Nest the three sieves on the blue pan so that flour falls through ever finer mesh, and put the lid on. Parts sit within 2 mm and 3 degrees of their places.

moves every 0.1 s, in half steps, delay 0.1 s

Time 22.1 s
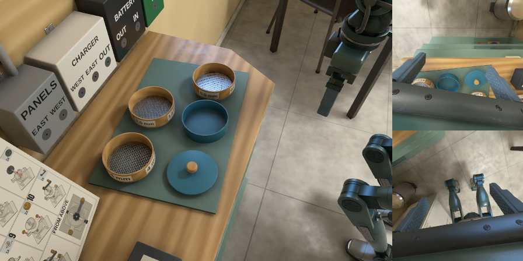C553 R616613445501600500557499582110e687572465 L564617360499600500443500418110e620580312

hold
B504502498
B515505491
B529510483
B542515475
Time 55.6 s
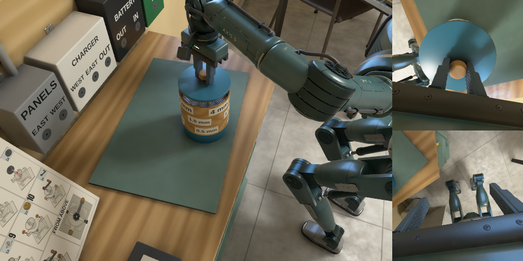C553 R572613478501600500566499575110e645572490 L500644401500600500429500571029e548597343

L500504500
L500508500
L500512500
L500512500
L500512500
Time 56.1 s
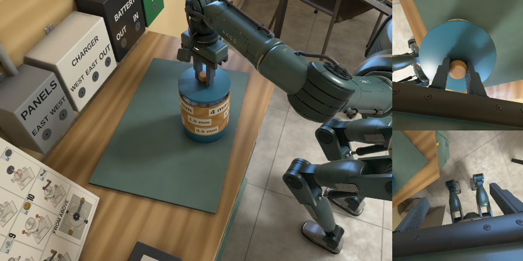C553 R572613478501600500566499575110e645572490 L500646401500600500429500571029e548597343

L502510500
L502510500
L500510500
L500510500
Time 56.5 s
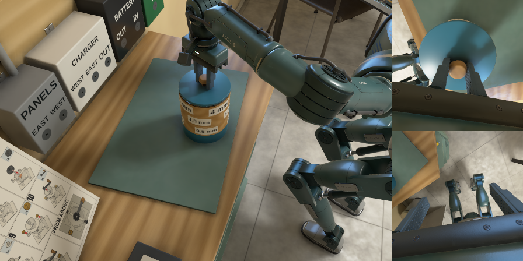C553 R572613478501600500566499575110e645572490 L500648401500600500429500571029e548598342

L500510500
L500510500
L500510500
hold
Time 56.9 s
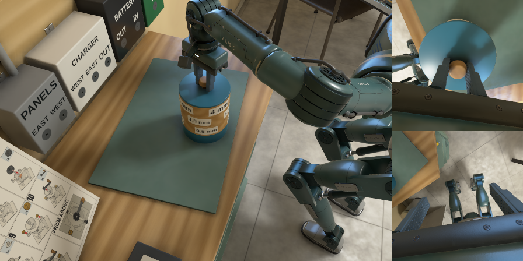C553 R572613478501600500566499575110e645572490 L500650401500600501429499571029e548599342

L500500500
hold
hold
hold
hold
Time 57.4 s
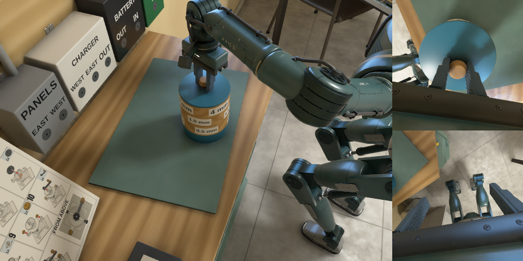C553 R572613478501600500566499575110e645572490 L500650401500600501429499571029e548599342

hold
L500500500500500500514
hold
hold
hold
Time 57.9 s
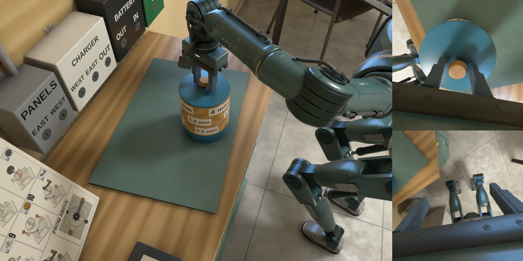C553 R572613478501600500566499575110e645572490 L500650401500600501429499571043e548599342

L500494500500500500517
L500480500
L502462500
L508446500
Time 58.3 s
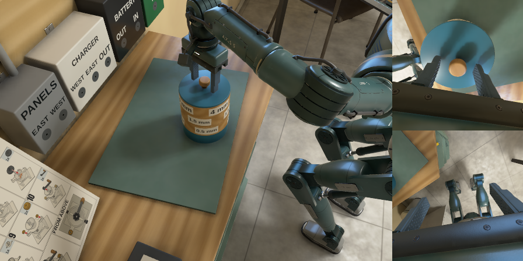C553 R572613478501600500566499575110e645572490 L500647401500600501429499571060e548598342

L522442501
L544444502
L556452504
L554462504
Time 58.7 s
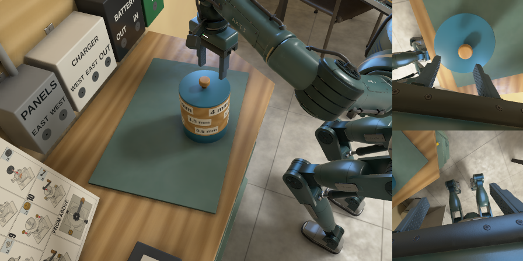C553 R572613478501600500566499575110e645572490 L507636401499600501429499571060e551594341

L542470502
L530476501
L518484501
hold
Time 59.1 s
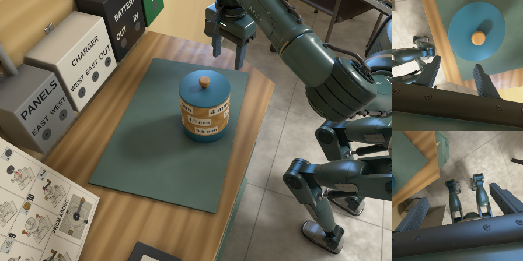C553 R572613478501600500566499575110e645572490 L515629402499600501429499570060e554592339

hold
hold
hold
hold
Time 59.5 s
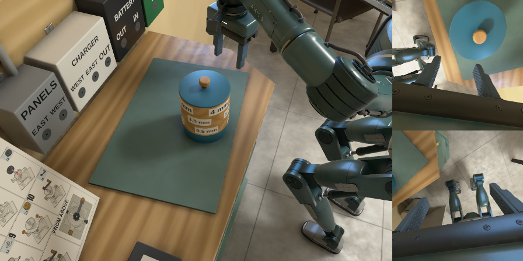C553 R572613478501600500566499575110e645572490 L515629402500600501429499571060e554592339

hold
hold
hold
hold
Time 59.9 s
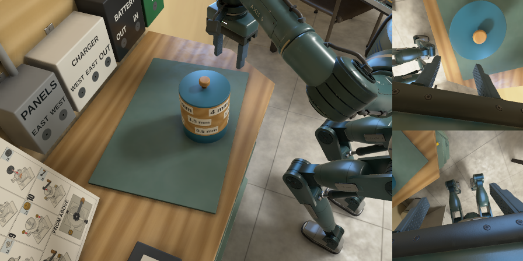C553 R572613478501600500566499575110e645572490 L515629402500600501429499571060e554592339

done
